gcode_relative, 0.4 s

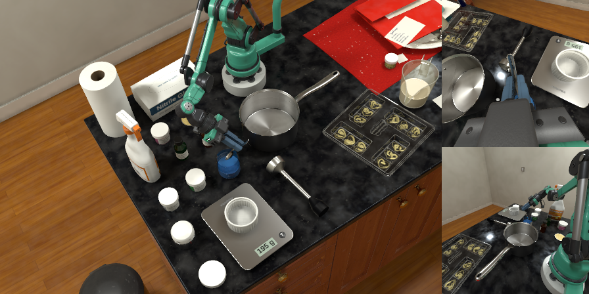R 298 -205 143, 59 49 -64, 64 -76 1, 6. Camera 1038 -574 1314, -53 23 -82, 52 85 -10

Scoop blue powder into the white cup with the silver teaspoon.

G91 G1 X-8.8 Y-7.6 Z-30.7 A7.0 B-8.3 C-0.6 S0.3
